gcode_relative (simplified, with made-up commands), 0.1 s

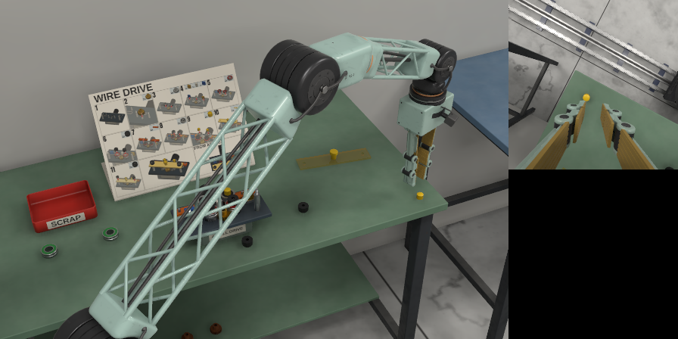R 391 -904 90, 0 2 -100, -35 94 2, 33. Base. Camera -893 1 1298, 75 -26 -61, -36 -93 -4

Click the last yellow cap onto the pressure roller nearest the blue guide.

G91 G1 X-1.9 Y-3.5 Z-6.7
